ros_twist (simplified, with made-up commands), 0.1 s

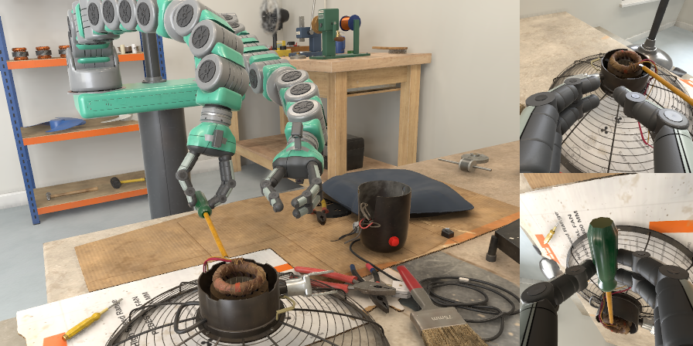R 874 -135 172, 23 -33 -92, 13 94 -31, 17, tips 0 -18 145, 12 16 147, -12 16 145. L 1038 -39 196, 71 -59 -38, -64 -77 0, 14, tips 0 16 145, 12 -15 147, -12 -15 147. Camera 1658 -371 464, -87 40 -29, 43 90 -5

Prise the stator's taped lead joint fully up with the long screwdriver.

right_twist: {linear: {x: 0.019, y: 0.007, z: -0.003}, angular: {x: 0.00, y: 0.00, z: 0.00}}
right_gripper: {position: 0.002}
right_thumb: {thumb_x: 0.000, thumb_y: 0.000, thumb_z: 0.000}
right_index: {index_x: 0.000, index_y: 0.000, index_z: 0.000}
right_middle: {middle_x: 0.000, middle_y: 0.000, middle_z: 0.000}
left_twist: {linear: {x: 0.000, y: 0.000, z: 0.000}, angular: {x: 0.00, y: 0.00, z: 0.00}}
left_gripper: {position: 0.014}
left_thumb: {thumb_x: 0.000, thumb_y: 0.000, thumb_z: 0.000}
left_index: {index_x: 0.000, index_y: 0.000, index_z: 0.000}
left_middle: {middle_x: 0.000, middle_y: 0.000, middle_z: 0.000}
